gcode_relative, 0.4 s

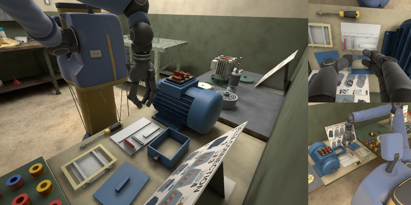R 707 -91 207, -1 0 -100, -11 99 0, 13, tips 0 -18 177, 15 17 178, -15 17 178. Camera 1155 -418 534, -65 57 -51, 65 76 2

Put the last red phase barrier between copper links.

G91 G1 X7.2 Y-62.4 Z-69.2 A0.0 B0.0 C0.0 S12.6
